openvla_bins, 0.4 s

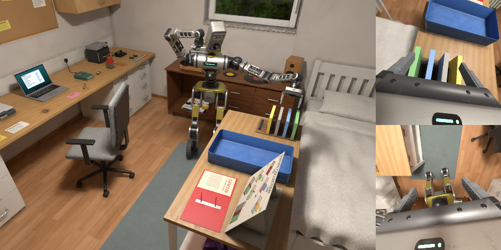R 79 -483 1997, -1 83 56, -98 -11 14, 110. L 716 -142 1841, -32 94 -14, -91 -26 32, 110. Base. Camera 1138, 1 -83 -56

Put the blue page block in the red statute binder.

128 128 128 128 128 128 255 140 131 136 129 129 121 255 128 128 128
